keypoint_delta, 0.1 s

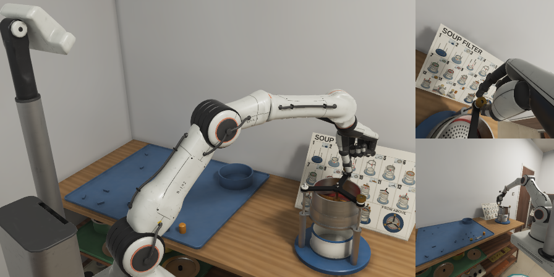R 434 755 1358, 1 100 0, 70 0 71, 2, tips 7 49 177, 36 81 178, 10 64 99, -14 59 88, -31 58 79. Base. Camera 1036, -2 42 91, 100 4 0

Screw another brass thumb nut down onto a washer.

R500501500503500503496500497t513508497i493492496m500500500r500500499l500500500 B500500500
